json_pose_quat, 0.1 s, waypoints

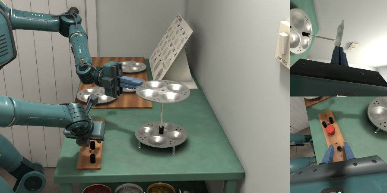R 387 -255 45, 26 66 -70, 93 -36 1, 32. L 547 -185 186, 73 -69 1, -2 -1 100, 3. Base. Camera 305 -1276 628, 22 89 -40, 97 -23 2
{"right": {"position": [0.387, -0.255, 0.045], "rotation": [0.215, -0.760, -0.525, -0.318], "gripper": 0.032}, "left": {"position": [0.547, -0.185, 0.186], "rotation": [0.648, 0.651, 0.271, 0.289], "gripper": 0.003}, "base": [0.000, 0.000, 0.000]}

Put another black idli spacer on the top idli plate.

{"right": {"position": [0.387, -0.255, 0.038], "rotation": [0.211, -0.760, -0.526, -0.319]}, "left": {"position": [0.546, -0.184, 0.181], "rotation": [0.649, 0.650, 0.270, 0.289], "gripper": 0.000}}
